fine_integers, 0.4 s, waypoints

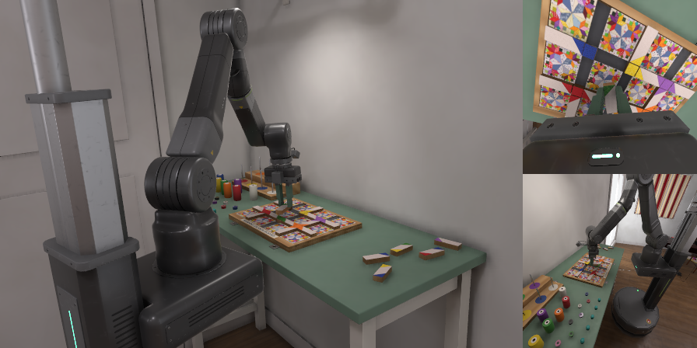R 532 98 62, 2 -4 -100, 20 -98 5, 21. Base. Camera -456 -707 478, 72 66 -24, 66 -75 -6
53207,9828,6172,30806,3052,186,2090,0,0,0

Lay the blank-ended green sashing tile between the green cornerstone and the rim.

46328,9198,5466,30954,-4069,33,0,19,7,-3
